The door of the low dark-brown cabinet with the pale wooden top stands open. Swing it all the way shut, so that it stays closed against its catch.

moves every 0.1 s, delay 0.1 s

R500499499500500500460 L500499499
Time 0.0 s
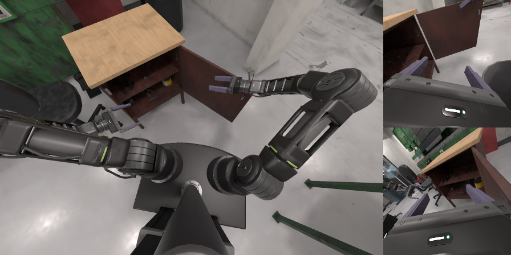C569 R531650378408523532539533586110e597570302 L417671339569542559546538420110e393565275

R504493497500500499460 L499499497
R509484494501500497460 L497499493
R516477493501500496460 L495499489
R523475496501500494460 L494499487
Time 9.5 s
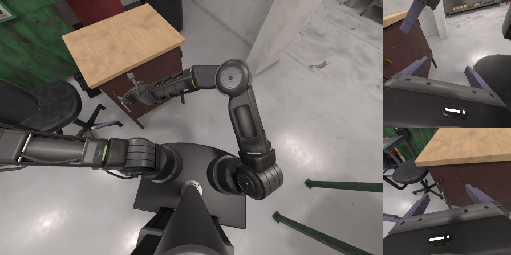C569 R412650364433556549559500581110e532574316 L403671313569542559546538420110e392567267

hold
hold
hold
hold
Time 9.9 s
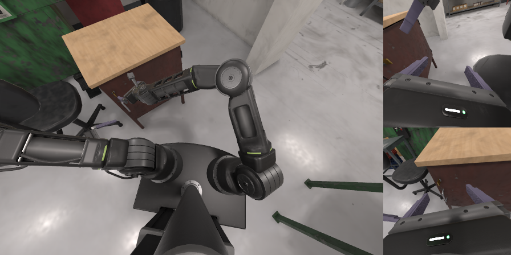C569 R412650364433556549559500581110e532574316 L403671313569542559546538420110e392567267

hold
hold
hold
hold
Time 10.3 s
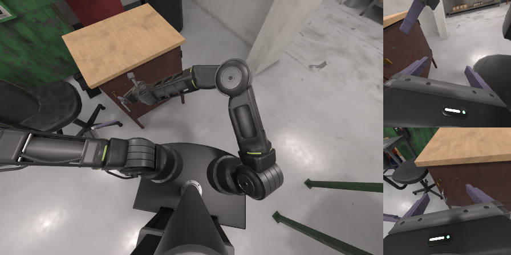C569 R412650364433556549559500581110e532574316 L403671313569542559546538420110e392567267

done
